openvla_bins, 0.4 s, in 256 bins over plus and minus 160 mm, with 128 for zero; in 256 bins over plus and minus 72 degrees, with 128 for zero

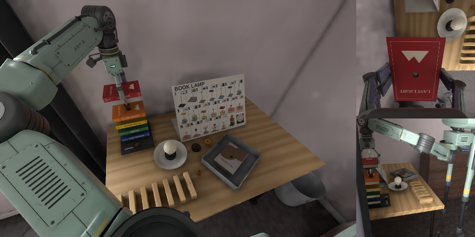R -237 -121 587, 0 72 70, 31 66 -68, 99. Base. Head -20 44. Camera 620, 0 -72 -70

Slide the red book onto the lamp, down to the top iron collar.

128 134 134 128 128 128 188 128 128 128 128 128
